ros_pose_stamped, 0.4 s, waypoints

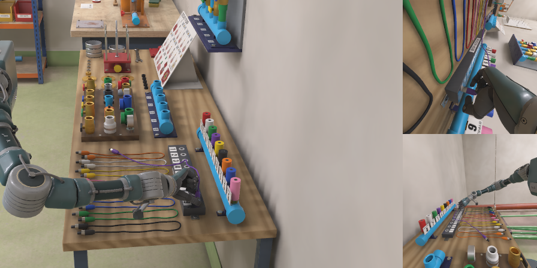R 649 -249 44, 86 -1 -51, 2 100 1, 13, tips 16 27 107, 17 67 108, 6 43 70, -10 41 61, -21 40 55. Base. Camera 368 -1564 915, 18 88 -44, 98 -18 5
pose: {position: {x: 0.6486, y: -0.2489, z: 0.0436}, orientation: {x: 0.008, y: 0.867, z: -0.001, w: 0.497}}
gripper: {position: 0.0127}
thumb: {thumb_x: 0.0163, thumb_y: 0.0272, thumb_z: 0.1066}
index: {index_x: 0.0174, index_y: 0.0668, index_z: 0.1085}
middle: {middle_x: 0.0061, middle_y: 0.0430, middle_z: 0.0698}
ring: {ring_x: -0.0097, ring_y: 0.0414, ring_z: 0.0607}
little: {little_x: -0.0214, little_y: 0.0399, little_z: 0.0546}
base: {forward: 0.0000, left: 0.0000, turn_left: 0.000}

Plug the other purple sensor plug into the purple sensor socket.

pose: {position: {x: 0.6074, y: -0.2515, z: 0.0636}, orientation: {x: 0.008, y: 0.870, z: -0.001, w: 0.492}}
gripper: {position: 0.0119}
thumb: {thumb_x: 0.0169, thumb_y: 0.0280, thumb_z: 0.1066}
index: {index_x: 0.0171, index_y: 0.0658, index_z: 0.1076}
middle: {middle_x: 0.0061, middle_y: 0.0435, middle_z: 0.0738}
ring: {ring_x: -0.0098, ring_y: 0.0404, ring_z: 0.0657}
little: {little_x: -0.0213, little_y: 0.0387, little_z: 0.0596}
base: {forward: -0.0004, left: 0.0004, turn_left: 0.000}
